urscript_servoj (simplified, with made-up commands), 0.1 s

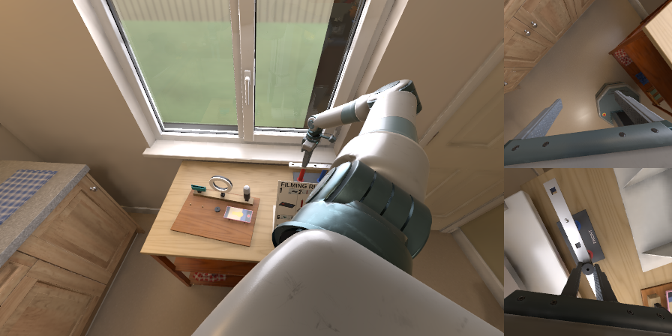R joints 14 89 -58 71 106 -49 152, 321 -804 954, 0 0 -100, -5 100 0, 27. L joints 40 58 -52 124 66 -97 55, 463 331 1058, 0 0 -100, 0 -100 0, 128. Torso joints 948. Base. Head -51 47. Camera 104 -64 1673, 43 -53 -73, -78 -63 0
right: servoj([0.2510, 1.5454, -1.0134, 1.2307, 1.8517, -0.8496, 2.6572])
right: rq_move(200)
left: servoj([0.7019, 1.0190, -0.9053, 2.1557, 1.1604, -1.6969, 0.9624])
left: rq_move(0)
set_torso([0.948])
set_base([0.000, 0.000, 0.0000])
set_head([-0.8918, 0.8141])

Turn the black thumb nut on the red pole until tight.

right: servoj([0.2520, 1.5436, -1.0132, 1.2282, 1.8525, -0.8518, 2.6770])
right: rq_move(218)
set_base([0.000, 0.000, 0.0002])
set_head([-0.8903, 0.8144])
